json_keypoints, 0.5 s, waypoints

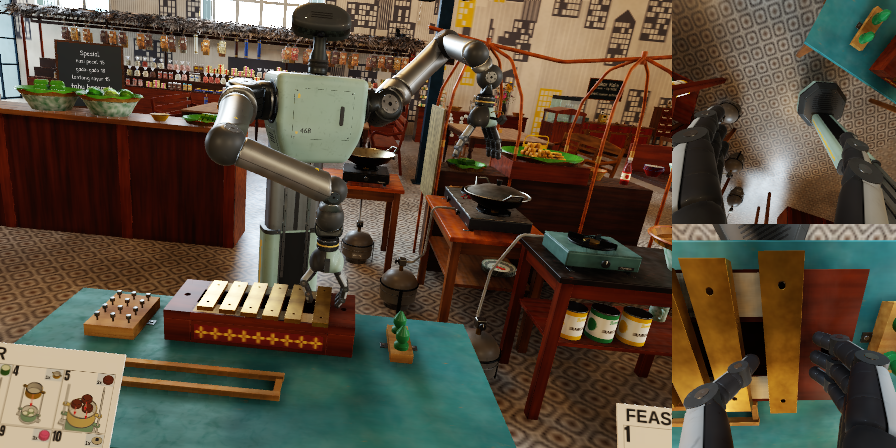R 457 -80 920, 1 1 -100, 35 94 1, 58, tips 0 -38 145, 23 40 147, 0 38 146, -23 37 147. L 314 464 1304, 0 0 -100, 0 -100 0, 126, tips 0 76 145, 23 -74 147, 0 -74 147, -23 -74 147. Base. Camera 1542 -545 1517, -87 39 -31, 38 92 9
{"right": {"points": [455.9, -81.5, 1039.6, 443.8, -117.0, 919.1, 470.8, -43.8, 920.1], "thumb": [0.0, -38.1, 144.5], "index": [23.0, 40.3, 146.7], "middle": [0.0, 37.6, 146.4], "ring": [-23.0, 36.7, 146.6]}, "left": {"points": [314.4, 464.6, 1424.5, 313.9, 391.3, 1304.6, 314.0, 537.4, 1304.3], "thumb": [0.0, 75.7, 144.9], "index": [23.0, -74.1, 146.5], "middle": [0.0, -74.1, 146.5], "ring": [-23.0, -74.1, 146.5]}, "base": [0.0, 0.0, 0.000]}

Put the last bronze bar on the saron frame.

{"right": {"points": [467.6, -53.9, 1043.9, 486.9, -91.2, 923.9, 451.2, -15.0, 924.0], "thumb": [0.0, -41.5, 144.5], "index": [23.0, 40.2, 146.7], "middle": [0.0, 40.5, 146.4], "ring": [-23.0, 39.7, 146.6]}, "left": {"points": [313.9, 464.7, 1424.6, 313.6, 391.5, 1304.7, 313.7, 537.6, 1304.5]}, "base": [0.0, 0.1, 0.000]}
